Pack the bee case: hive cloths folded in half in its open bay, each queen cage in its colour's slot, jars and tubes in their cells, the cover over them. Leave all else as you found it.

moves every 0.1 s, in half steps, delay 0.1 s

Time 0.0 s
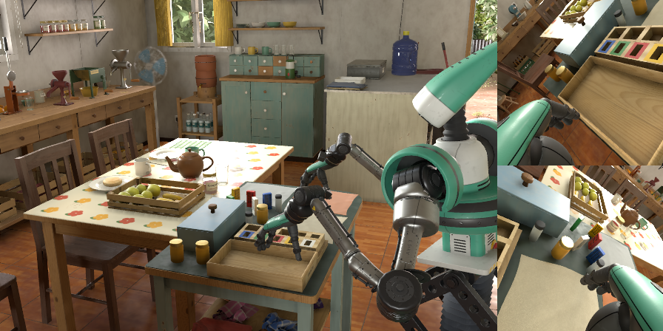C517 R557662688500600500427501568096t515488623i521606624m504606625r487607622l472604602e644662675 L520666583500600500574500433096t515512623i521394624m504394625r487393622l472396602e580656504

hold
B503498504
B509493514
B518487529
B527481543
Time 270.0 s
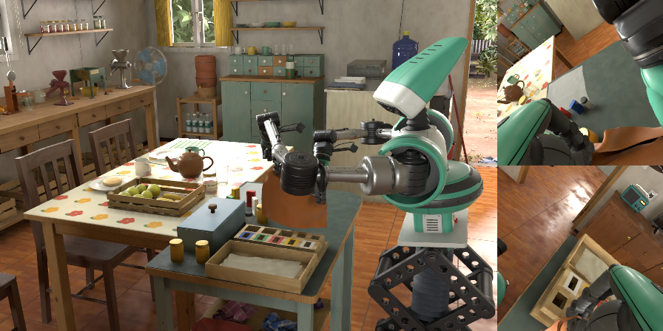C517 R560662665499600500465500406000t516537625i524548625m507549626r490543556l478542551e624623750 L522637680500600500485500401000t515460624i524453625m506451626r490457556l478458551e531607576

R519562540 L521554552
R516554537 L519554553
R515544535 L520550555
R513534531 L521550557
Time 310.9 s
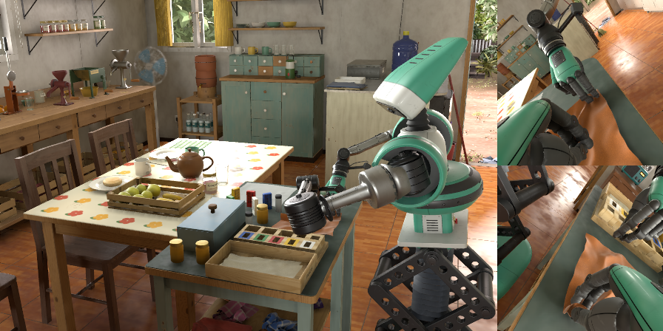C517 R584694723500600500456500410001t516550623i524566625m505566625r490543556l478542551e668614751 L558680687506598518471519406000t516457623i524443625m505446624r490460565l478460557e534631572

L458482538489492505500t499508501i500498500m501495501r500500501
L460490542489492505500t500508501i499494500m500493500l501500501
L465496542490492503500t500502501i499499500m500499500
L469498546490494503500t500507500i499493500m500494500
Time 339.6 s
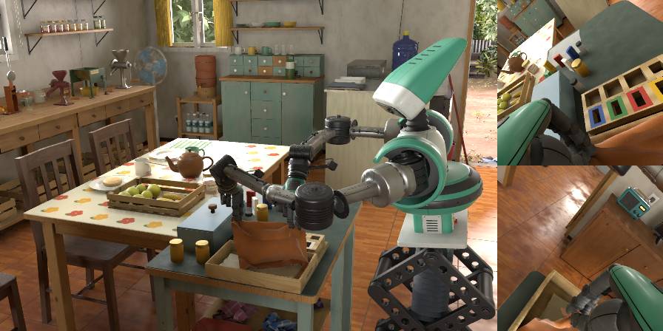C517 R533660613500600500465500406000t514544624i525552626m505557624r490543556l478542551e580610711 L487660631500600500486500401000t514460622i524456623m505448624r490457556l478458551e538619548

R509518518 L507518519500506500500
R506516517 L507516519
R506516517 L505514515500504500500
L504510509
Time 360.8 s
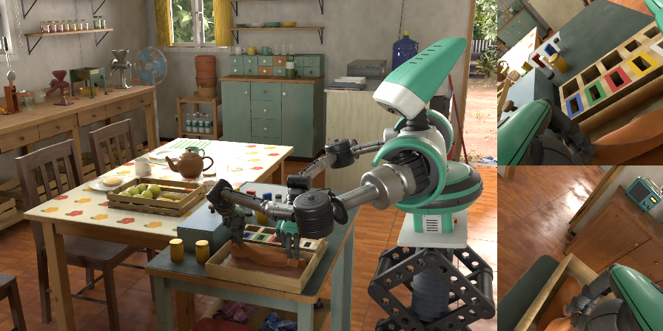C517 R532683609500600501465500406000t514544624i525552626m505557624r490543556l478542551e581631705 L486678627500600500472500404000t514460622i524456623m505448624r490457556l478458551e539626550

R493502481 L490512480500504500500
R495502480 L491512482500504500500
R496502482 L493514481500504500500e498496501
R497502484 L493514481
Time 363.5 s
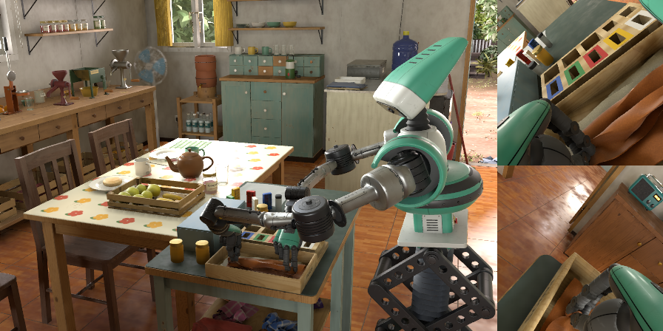C517 R530690605500600500465500406000t514544624i525552626m505557624r490543556l478542551e580634699 L484690621500600500465500406000t514460622i524456623m505448624r490457556l478458551e539629553

R500482500e495486504 L500494500
R500474500e495482504 L499492498
R502472499e495484504 L499492498
R500476496 L499490498
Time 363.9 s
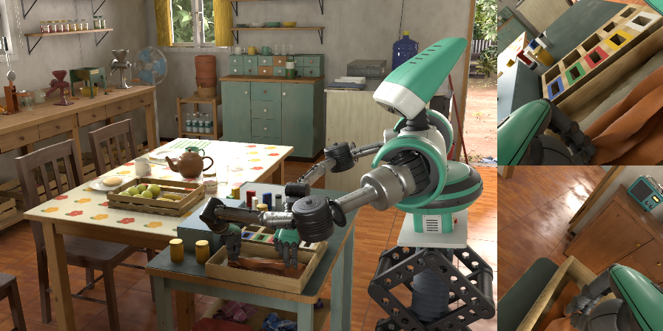C517 R530686604500600500465500406000t514544624i525552626m505557624r490543556l478542551e579631700 L483689621500600500465500406000t514460622i524456623m505448624r490457556l478458551e539629553

R498484492 L501494497
R495488485 L498494496
R491492473 L499496494
R490494469 L499496494
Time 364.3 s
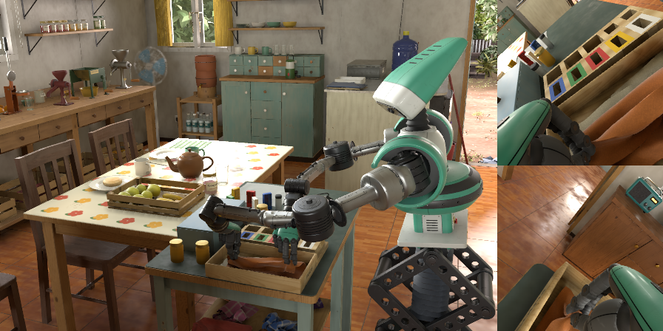C517 R529683601500600500465500406000t514544624i525552626m505557624r490543556l478542551e578630697 L483688621500600500465500406000t514460622i524456623m505448624r490457556l478458551e539629552

R491496471
R494504483 L499502498
R497516493 L500506500
R501526502 L500510500
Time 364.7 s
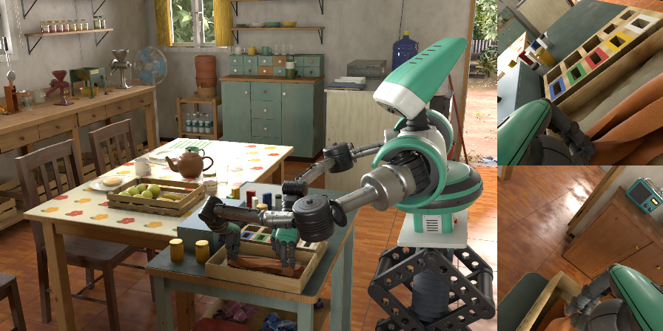C517 R527685597500600501465501406000t514544624i525552626m505557624r490543556l478542551e577631692 L483688620500600500465500406000t514460622i524456623m505448624r490457556l478458551e539629552

R503526505 L501510502
R504522509 L501508502
R506518513 L501506502
R506514513 L500506500
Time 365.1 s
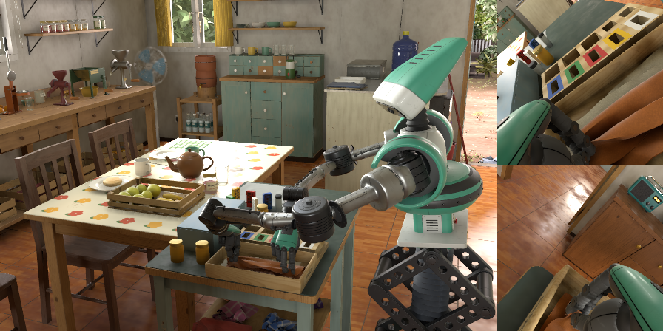C517 R528689599500600501465500406000t514544624i525552626m505557624r490543556l478542551e578633693 L483690620500600500465500406000t514460622i524456623m505448624r490457556l478458551e539630553

hold
hold
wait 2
R500488500 L500494500
R500478500 L500490500
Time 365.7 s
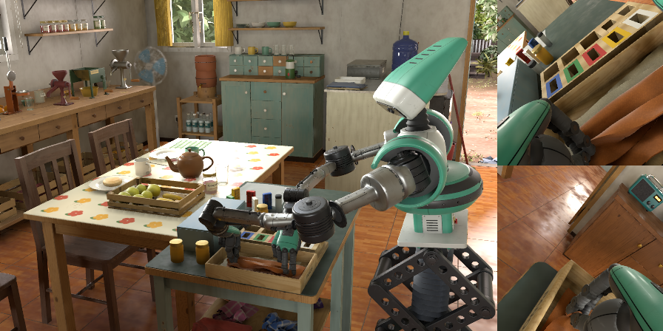C517 R528690600500600501465500406000t514544624i525552626m505557624r490543556l478542551e579634694 L483691620500600500465500406000t514460622i524456623m505448624r490457556l478458551e539630553

R499472498 L499488498
R498474496 L501488497
R498480492 L500488496
R497486488 L499488494
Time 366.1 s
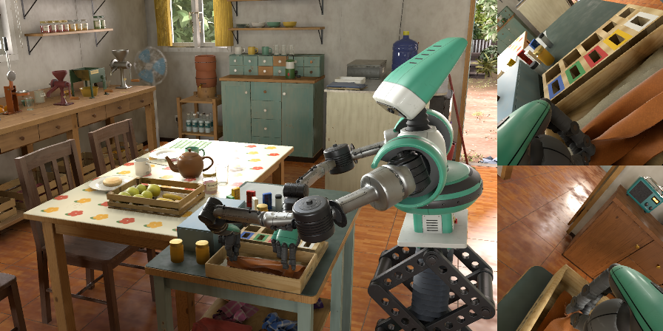C517 R528685600500600501465500406000t514544624i525552626m505557624r490543556l478542551e578632694 L483688620500600500465500406000t514460622i524456623m505448624r490457556l478458551e539629552

R493492481e495490480 L495488489
R490494474e493490472 L494488483
R491496471e494494470 L493490481
R492500475e496498473 L495494485
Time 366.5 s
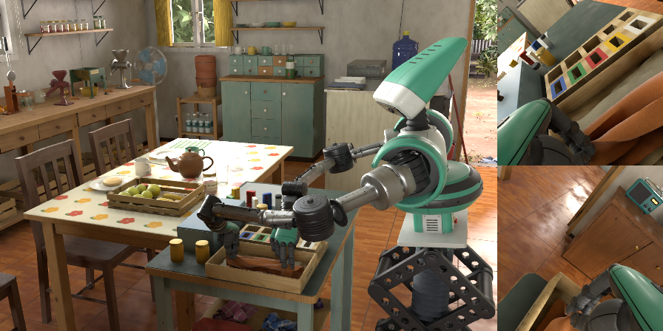C517 R526684595500600500465500406000t514544624i525552626m505557624r490543556l478542551e577630689 L482686617500600500465500406000t514460622i524456623m505448624r490457556l478458551e539628551

R496508487 L496498491
R499518498 L499506498
R504522509 L502510504
R505518515 L503510507
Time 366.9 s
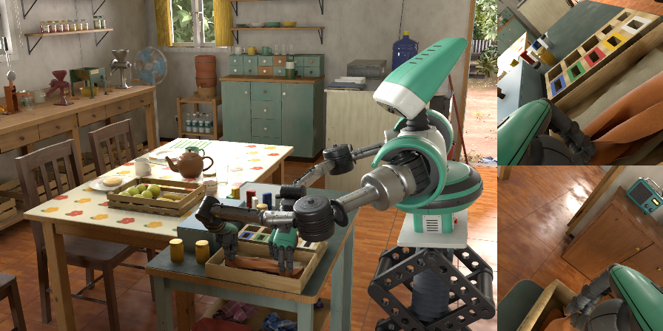C517 R526686593500600500465500406000t514544624i525552626m505557624r490543556l478542551e577631687 L481687615500600500465500406000t514460622i524456623m505448624r490457556l478458551e539628551

R508514521 L505510511
R510510524 L507508514
R510508524 L506508517
R509506522 L506508517
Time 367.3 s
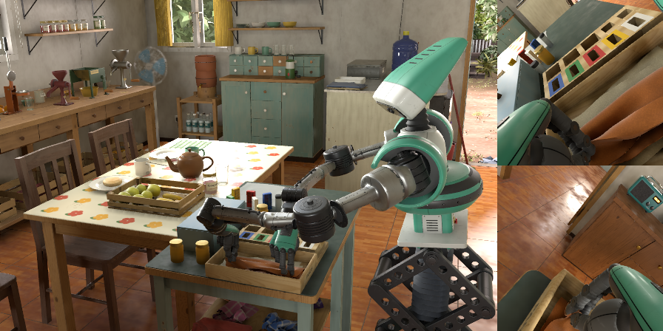C517 R527689597500600500465500406000t514544624i525552626m505557624r490543556l478542551e578633692 L482689618500600500465500406000t514460622i524456623m505448624r490457556l478458551e539629552

R508506521 L504508513
R507506519 L505508511
R505504511
R502502504
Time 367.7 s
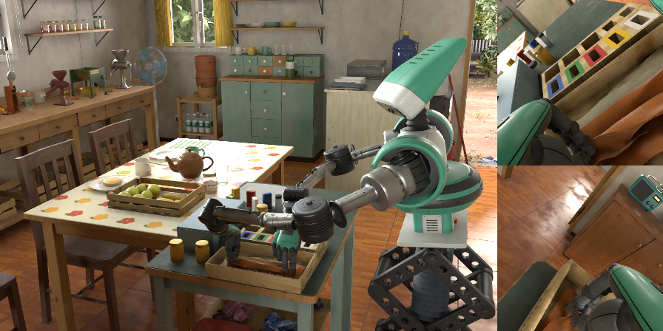C517 R529690601500600500465500406000t514544624i525552626m505557624r490543556l478542551e579634696 L483690621500600500465500406000t514460622i524456623m505448624r490457556l478458551e539630553

hold
hold
hold
Rt503516493i496490496m500493497r500499502l500499501 Lt502489496i497503499m500506497r500501502l500501501
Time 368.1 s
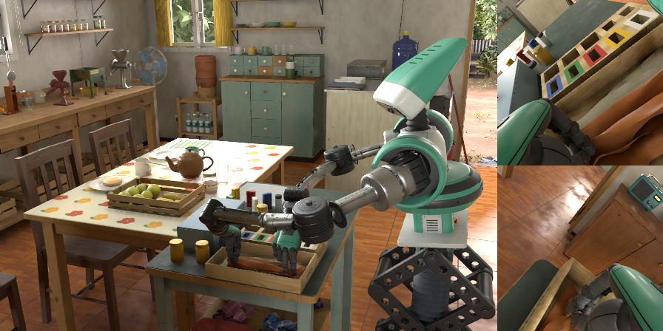C517 R529690601500600500465500406000t514544624i525552626m505557624r490543556l478542551e579634696 L483690620500600500465500406000t514460622i524456623m505448624r490457556l478458551e539630553

Rt502503498i498499498m501497499r500498506l501499503 L500500500t501498500i499494501m501499499r500501504l501501503
R500500500t501493500i500507500m501500501r500499506l501498507 Lt501504502i500488502m501495501r500502508l501502507e499492498
Rt502492501i500507500m501501501r500498508l501499505 Lt500505502i501488502m501495501r500501505l500501505
Rt502492501i500504499m500501501r500499505l500499503 Lt501505502i500488500m501496501l500501502
Rt501496501l500500502 Lt500502501i500491499m500497500r500500502l500500502
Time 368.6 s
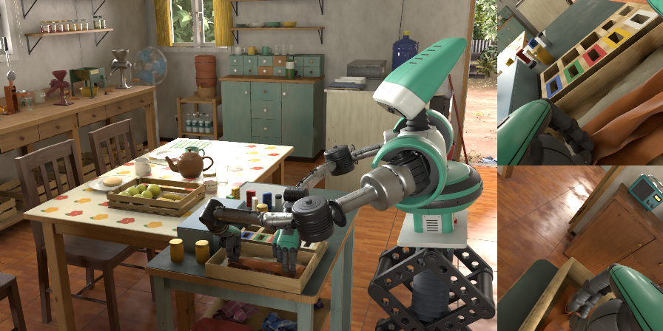C517 R529690601500600500465500406005t515538624i524558626m506557625r490541564l479540557e579634696 L483690620500600500465500406004t515463624i524445626m506443625r490459563l478460557e539629553

Rt500499500i500499499r500500502 Li499496499m500499500
Rt500497500i500502500m500503500r500500501l500500502 Lt500502500i500498500m500498500r500500502
R500500500i500503501m500504500 Lt500503500i500498501m500498500r500500502l500500501
hold
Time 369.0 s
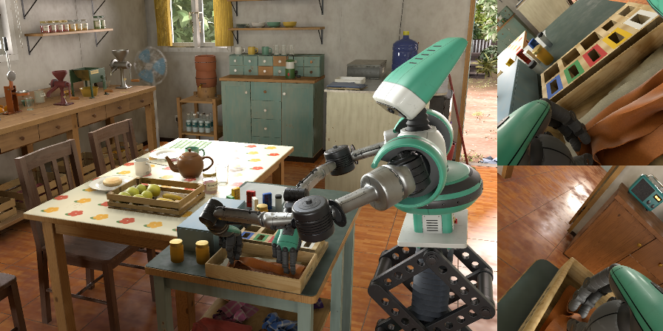C517 R529690601500600500465500406009t515534624i524559625m506559625r490540566l478539559e579634696 L483691620500600500465500406010t515465625i523439625m506440625r490459565l478460558e539629553

Li500500501r500501501
Rt500498500i500502500m500502500 Lt500502500i500499500m500498500l501501501
Rt500496500i500504500m500504500 L501500502t500504500i500497500m500496500
R502502499 Lt500504500
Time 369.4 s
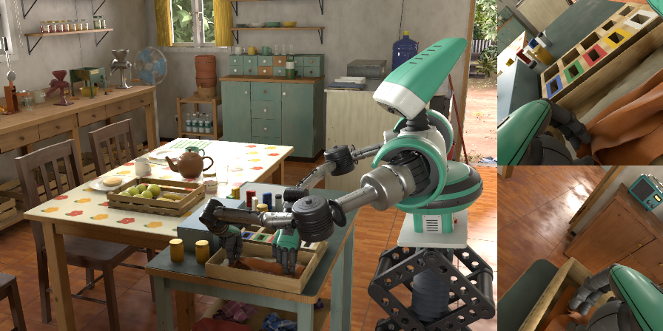C517 R529691601500600500465500406016t515531624i524563626m506563625r490540566l478539559e579634696 L483691621500600500465500406016t515468625i524438625m506437625r490460566l479461560e539629553

hold
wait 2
Rt500498500i500502500m500502500 Lt500502500i500498500m500499500
Rt500496500i500504500m500504500 L500500500t500504500i500496500m500496500
R501500502
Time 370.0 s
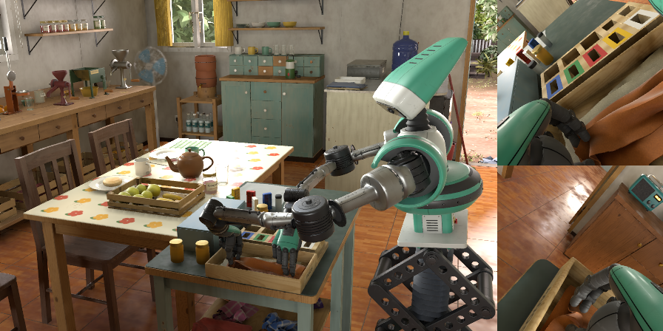C517 R529691601500600500465500406023t515528624i524566626m506566625r490540566l478539559e579634696 L483691621500600500465500406022t515472625i524435626m506434625r490460566l479461560e539629553

hold
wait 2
Rt500498500i500502500m500501500 Lt501501500i500498500m500499500
R500500500t500497500i500503500m500503500 Lt501503500i500496500m500497500
Rt500497500 L500500500
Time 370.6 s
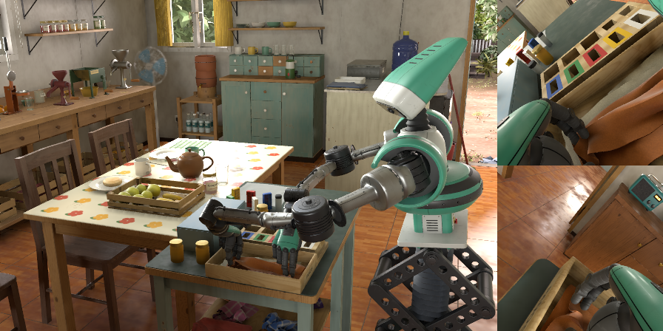C517 R529691601500600500465500406031t515524624i524570626m506570625r490540566l478539559e579634696 L483691621500600500465500406031t515476625i524430626m506430626r490460566l479461560e538629553

Li500498500
hold
L502500499
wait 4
R500500500
hold
hold
hold
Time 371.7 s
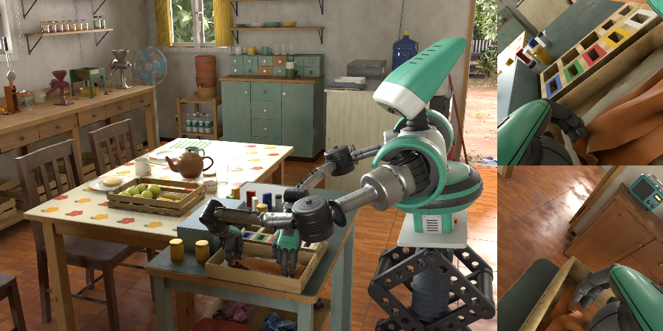C517 R529691601500600500465500406035t515522624i524572626m506572625r490540566l478539559e579634696 L483691621500600500465500406035t515478625i524428626m506428626r490460566l479461560e539629553

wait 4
R500480500 L503480501
R500460500 L503460501
R500448500 L500450500500498500500
R503452501t500499500i500501500m500501500e495472507 L500452500t500501500i500499500m500499500
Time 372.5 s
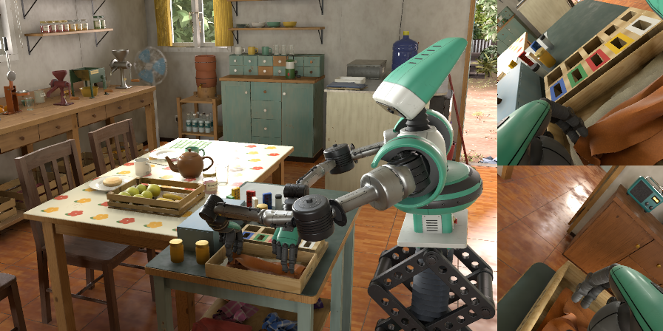C517 R529685601500600500465500406035t515522624i524572626m506572625r490540566l478539559e578631696 L483685621500600500465500406035t515478625i524428626m506428626r490460566l479461560e539627551

R507452505 L500454500500494500500
R510454511t500498500m500501500 L501456502500492500500t500502500i500499500
R516456519 L503460505500490500500i500499500m500499500
R520456528i500501500m500501500 L503460507500490500500t500502500i500499500m500499500
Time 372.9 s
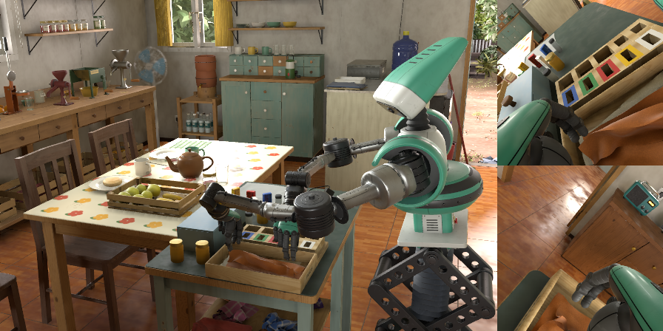C517 R531675603500600500465500406037t515521624i524573626m506573625r490540566l478539559e578627700 L483676621500600500470500405037t515479625i524427626m507427626r490460566l479461560e539624549

R528458535 L502464508500490500500
R533462540t500499500i500502500m500501500 L502466508500490500500i500499500m500499500
R536468543m500501500 L503470510500490500500
R538472546t500498500m500501500e519484553 L503476510500492500500t500501500i500499500m500499500
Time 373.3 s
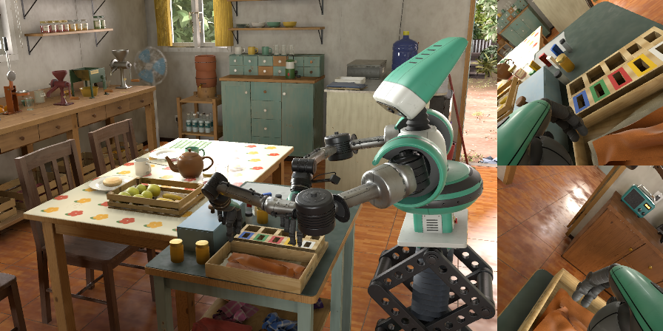C517 R537667611500600500465500406040t515520624i524575626m506574626r490540566l478539559e581624710 L484669623500600501477500403040t515480625i524426626m507426626r490460566l479461560e539622548

R539476548 L503482512500492500500
R535482545 L504486509500492500500
R523490529 L503492505
hold
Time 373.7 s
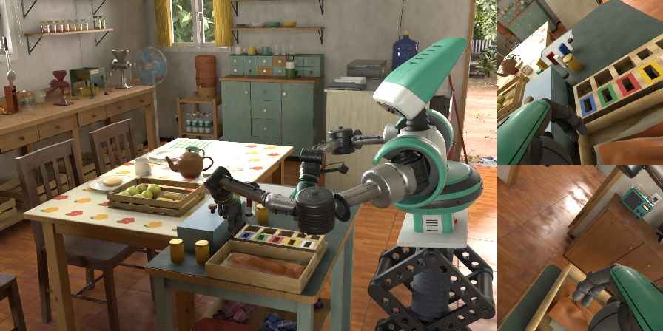C517 R544664620499600500465500406041t515518624i524575626m506575626r490540566l478539559e585622719 L484666625500600501482500402041t515481625i524425626m507425626r490460566l479461560e539621547

L500500500
hold
hold
hold
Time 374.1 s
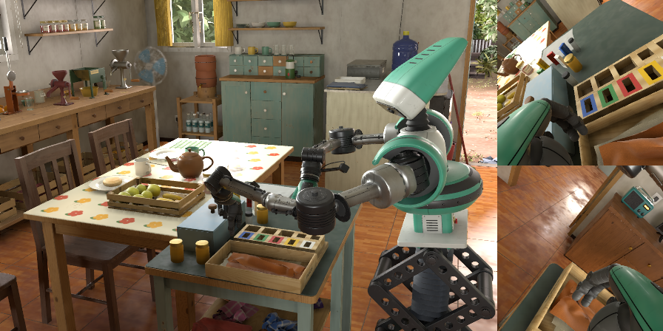C517 R544664620500600500465500406041t515518624i524575626m506575626r490540566l478539559e585622719 L484666625500600501482501402041t515481625i524425626m507425626r490460566l479461560e539621547

L505504506502502499500t500496499i500502499m500502499
L510512511504504498500t501491498i500505499m500505498r500500498l500499499
L512518512508506498500t500495500i500505500m500505500r500500501l500499500
L514518511508506498500t500497501r500500501e503506496
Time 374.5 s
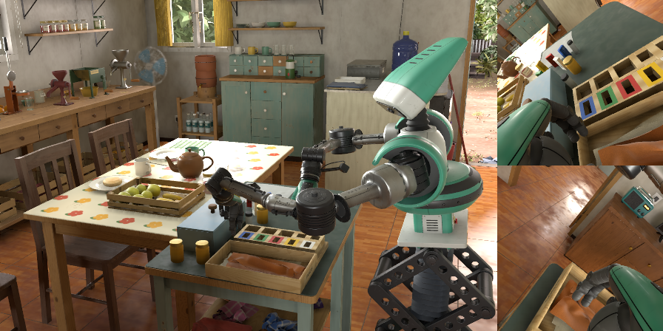C517 R544664620500600500465500406041t515518624i524575626m506575626r490540566l478539559e585622719 L486668627501600503479503402031t516475623i524429625m507429624r490460565l479461559e540623547

L515520513508506498500t499499501i500503501m500503501r500500501l500500501e504506498
L514520515510506497500t500497500i500505500m500505500e503510501
L516524515510508497500t500495500i500505500m500505500
L516526515510508497500t500495500i500506500m500505500
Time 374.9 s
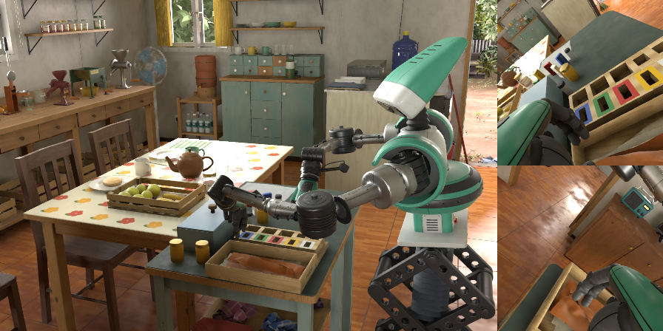C517 R544664620500600500465500406041t515518624i524575626m506575626r490540566l478539559e585622719 L489673630503600509475510404023t515473624i524434625m507434625r490460566l479461560e540625547

R500498500 L514526515510508497500t500496500i500505500m500505500
L515526513512508497500t500496500i500506500m500505500
L515526513512508497500t500496500i500506500m500505500
L513524514512506497500t500495500i500506500m500505500
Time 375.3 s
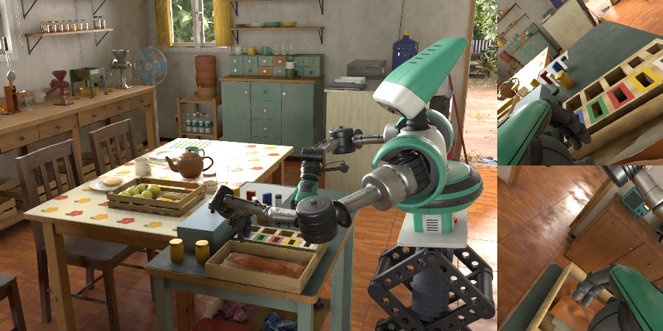C517 R544664620500600500465500406041t515518624i524575626m506575626r490540566l478539559e585622719 L492678633506598517469518406012t515468625i524441626m507440625r490460566l479461560e541629548

L512524512512506497500t500495500i500506500m500505500
L511522508510506497500t500495500i500506500m500505500
L507516505t500495500i500505500m500505500
L502504504502502499500t499495500m500505500
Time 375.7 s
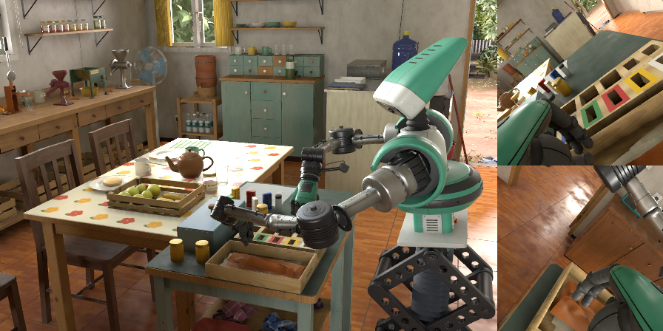C517 R544664620500600500465500406041t515518624i524575626m506575626r490540566l478539559e585622719 L494683635508597523466524409000t516462625i524448626m507446626r490460566l479461560e541632549

L501500502t499495500
Lt500494498i499504498m499504498r500500499l500500499
Lt501489496i498506497m499506497r500500497l500500498
Lt501489496l501500497
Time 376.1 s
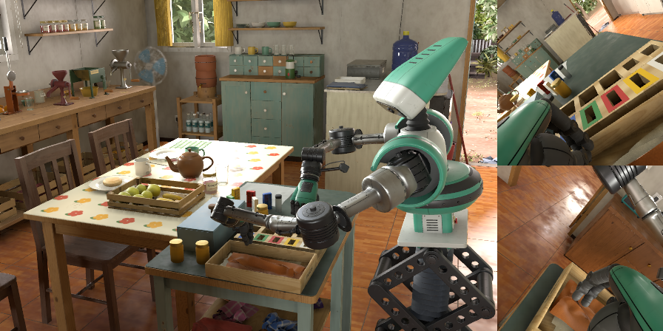C517 R544664620500600500465500406041t515518624i524575626m506575626r490540566l478539559e585622719 L494683635509597523466524409000t515458624i524450625m506449625r490460565l478461559e541632550

Lt501495498i499502499m500503499r500500497l501499497
Lt501497499m500502500r500500497
Lm500502499r500500497l500500498
Lr500499498l500500498
L501498497
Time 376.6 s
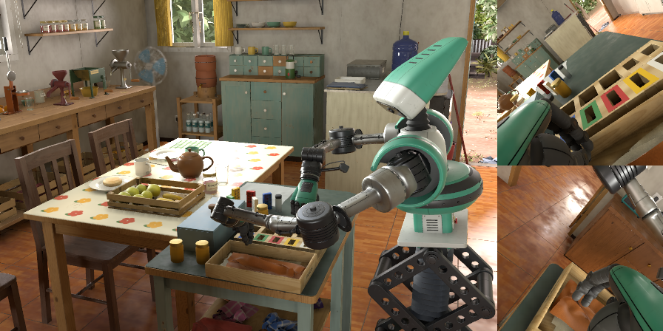C517 R544664620500600500465500406041t515518624i524575626m506575626r490540566l478539559e585622719 L494683635509597523466524409000t515458624i523450625m506450625r490460561l479460555e541632550

L501498493496500502500t500498499i500500499m500500499r500499501l500500501
L506498488495502503500t500501500i500498500m500498500r500500502l500501502
L508500485493502503500t500508500i501489501m500491500r500502503l500501504
L508500480490502503500t500503500i500496500m500496500r500501503l500501504
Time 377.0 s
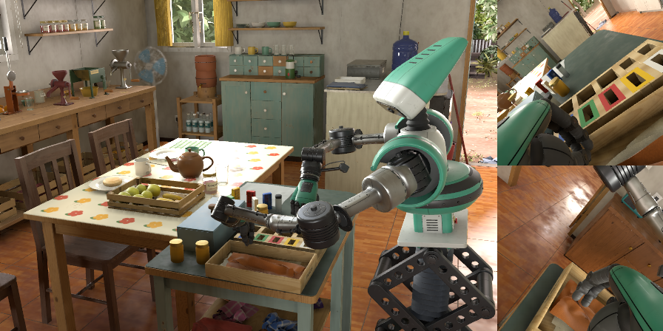C517 R544664620500600500465500406041t515518624i524575626m506575626r490540566l478539559e585622719 L495683633507598520465521409000t515460624i524446625m506447625r490460562l479461557e542631548

L507500479490502503500t500508500i500493500m500492500l500500502
L510498480490504503500t500503500i500498500m500497500r500500502l500500501
L512500479491504504500t500508500i500493500m500492500r500500502
L511498477489504505500t500502500i500497500m500497500
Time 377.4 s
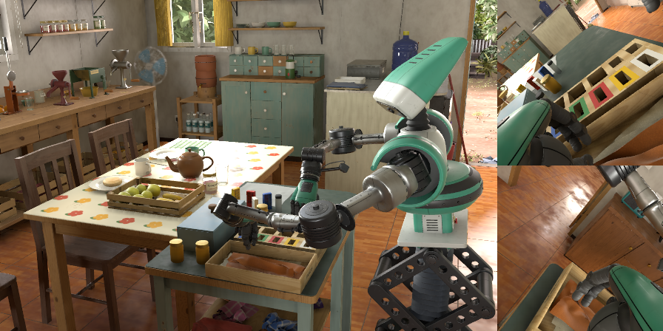C517 R544664620500600500465500406041t515518624i524575626m506575626r490540566l478539559e585622719 L497683628505599513463514408012t515467624i524440625m506440625r490461565l478461559e542629545

L512502474489504505500t500507500i500493500m500493500r500499501
L514506473487506504500t500502500i500497500m500498500
L515512475487506504500t500508500i500493500m500493500
L513514480489506505500t500503500i500498500m500498500
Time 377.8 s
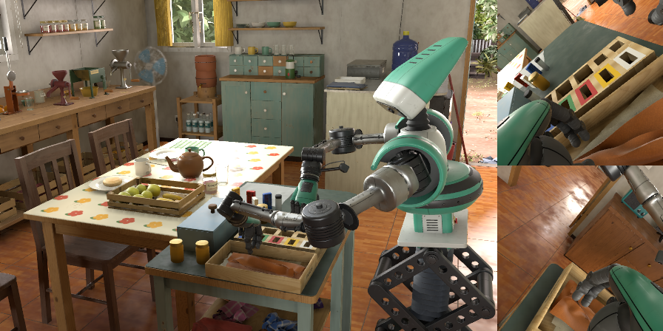C517 R544664620500600500465500406041t515518624i524575626m506575626r490540566l478539559e585622719 L499684623502600504459504409023t515472624i524434625m506434625r490460566l478461559e544628542

L507518488493504503500t500507500i500493500m500493500e500492496
L505520496t500506500i500494500m500494500
L500522500
L501524502
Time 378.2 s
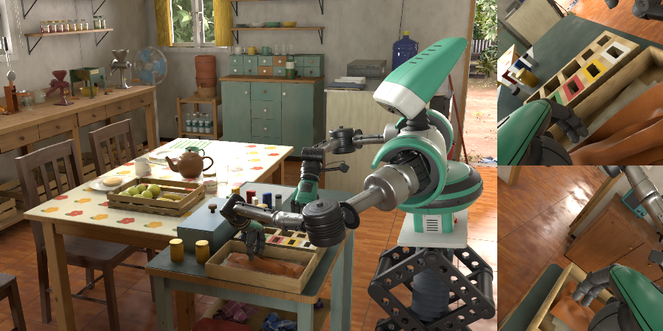C517 R544664620500600500465500406041t515518624i524575626m506575626r490540566l478539559e585622719 L500688621500600501457501410038t515479624i524427625m506427625r490460566l478461559e544627542

L501516502
hold
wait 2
L500500500t501498500
L500502500t501493500i500503500m500502500r500500499l501500499
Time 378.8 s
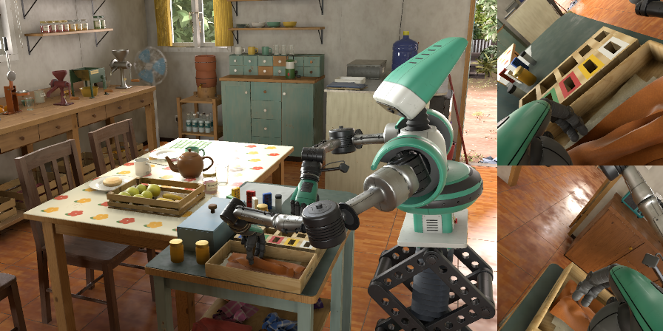C517 R544664620500600500465500406041t515518624i524575626m506575626r490540566l478539559e585622719 L500690621500600501457501410039t514480624i524426625m506426625r490460566l478461559e544628542

L501504502t500498500i500502500r499500500l501500500
L501508502t500498500m500501500
L500510500t501490498i499505499m500506499r500500498l500500499
L500512500t500499500i500501500m500500501r501500500l500500501
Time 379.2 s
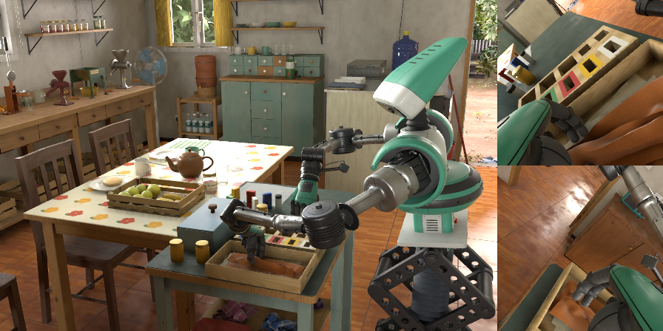C517 R544664620500600500465500406041t515518624i524575626m506575626r490540566l478539559e585622719 L500692621500600501457501410034t515477624i524428625m506428625r490460566l479461559e544629542

L500508500t500492498i500505499m500504499r500500499l500500499
Lt501487497i499508499m500507498r500500497l500500498
Lt501488497i499507499m500507498l501500497
Lt500495499i500503499m500503499r500500497
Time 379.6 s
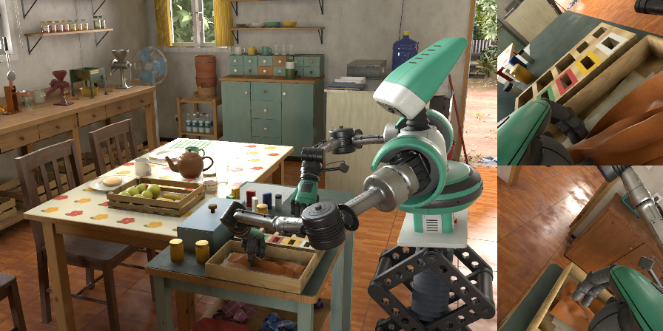C517 R544664620500600500465500406041t515518624i524575626m506575626r490540566l478539559e585622719 L500693621500600501457501410015t516465622i523435624m506434624r490460564l479461558e544629543

Lt499502501i501500500m500500501r500500497l501499498
Lt499505502i501499501m500499501l500500498
Lt499506502i500499501m500499501r500500497l500500498
Lr500499499l500499499
Lm500500501l500499500
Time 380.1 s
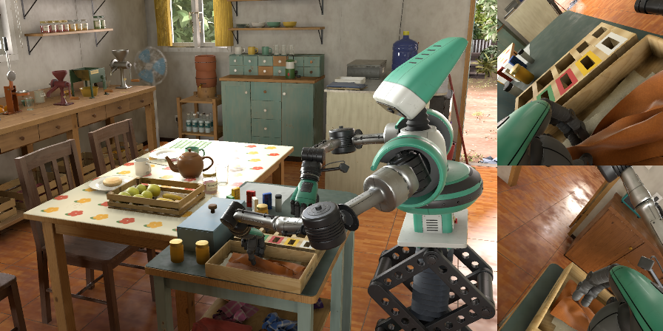C517 R544664620500600500465500406041t515518624i524575626m506575626r490540566l478539559e585622719 L500693621500600501457501410016t515466623i523436625m506435624r490460560l479461554e544629543

Lr500499502l500500501
Lt500502501l500500502
L499498498t500503501i500498501m500498500r500500502
L498498496t500504501r500500502l500500502
L497500495t500510500i500492500m500492500
